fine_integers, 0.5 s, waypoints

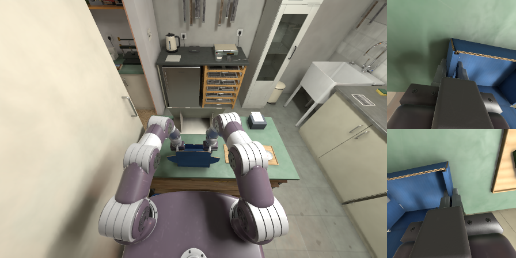R 478 -113 927, -4 0 -100, -3 -100 0, 9. L 493 99 900, -4 -9 -100, -2 -100 9, 26. Base. Head 0 52. Camera 15 -2 1793, 62 0 -78, 0 -100 0
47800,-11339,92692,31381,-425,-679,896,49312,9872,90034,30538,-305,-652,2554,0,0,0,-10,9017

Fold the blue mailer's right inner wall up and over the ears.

47673,-11122,92338,31436,-349,-778,27,49215,10425,89166,31382,-97,-795,0,0,5,2,-7,9016
